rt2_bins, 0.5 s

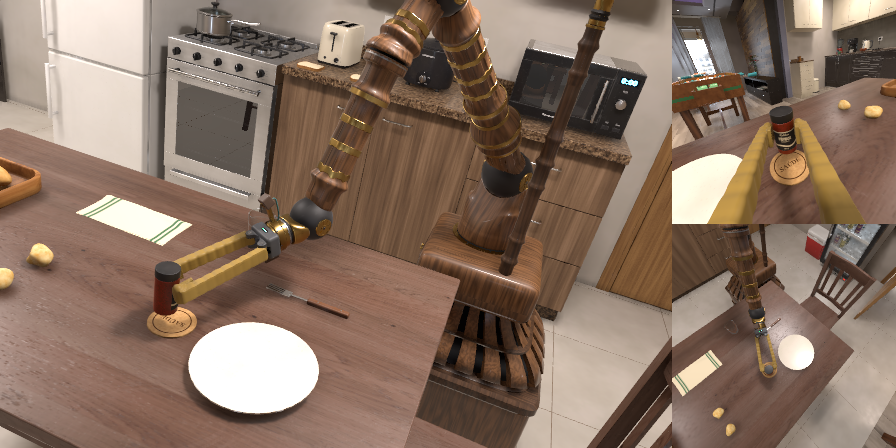R 548 911 97, 49 83 -25, 86 -51 0, 41. Camera 48 1678 735, 24 -86 -46, -92 -35 17

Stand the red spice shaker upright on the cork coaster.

0 128 128 125 128 128 128 196
